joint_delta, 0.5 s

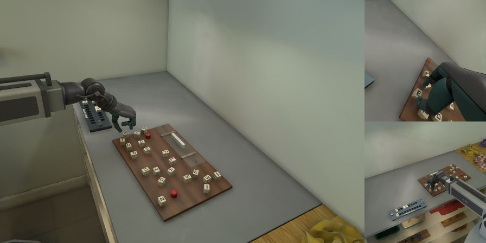R joints 7 86 26 -5 -50 8, 663 -71 60, 0 -1 -100, 97 -23 0, 14, tips 15 25 122, 15 71 123, 7 36 87, -8 31 79, -18 32 70. Torso joints 631. Base. Camera 218 -823 654, 60 59 -54, 72 -69 6

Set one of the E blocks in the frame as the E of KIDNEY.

R501475502503526495499t500500500i500500500m500500500r500500500l500500500
